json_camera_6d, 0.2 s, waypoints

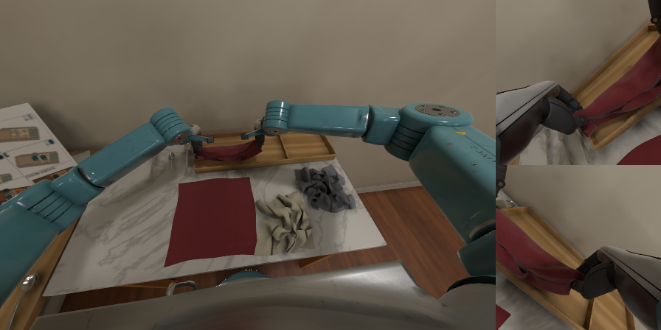R 45 -80 631, 0 61 79, -13 -79 60, 0, tips 14 44 122, 20 56 125, 4 53 123. L -181 -56 612, 0 60 80, 12 79 -60, 0, tips 15 -42 123, 20 -57 125, 5 -54 125. Base. Camera 1402, 0 -61 -79
{"right": {"position": [0.045, -0.080, 0.631], "rotation": [-0.991, 0.104, -0.082, -0.133, -0.788, 0.602], "gripper": 0.000, "thumb": [0.014, 0.044, 0.122], "index": [0.020, 0.056, 0.125], "middle": [0.004, 0.053, 0.123]}, "left": {"position": [-0.181, -0.056, 0.612], "rotation": [0.992, -0.101, 0.072, 0.124, 0.790, -0.601], "gripper": 0.000, "thumb": [0.015, -0.042, 0.123], "index": [0.020, -0.057, 0.125], "middle": [0.005, -0.054, 0.125]}, "base": [0.000, 0.000, 0.000]}

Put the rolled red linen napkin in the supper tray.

{"right": {"position": [0.046, -0.080, 0.630], "rotation": [-0.991, 0.104, -0.082, -0.133, -0.788, 0.602], "gripper": 0.000, "thumb": [0.019, 0.070, 0.109], "index": [0.020, 0.033, 0.114], "middle": [0.005, 0.045, 0.119]}, "left": {"position": [-0.181, -0.056, 0.612], "rotation": [0.992, -0.101, 0.072, 0.124, 0.790, -0.600], "gripper": 0.000, "thumb": [0.019, -0.071, 0.108], "index": [0.020, -0.035, 0.115], "middle": [0.005, -0.045, 0.119]}, "base": [0.001, -0.004, 0.000]}
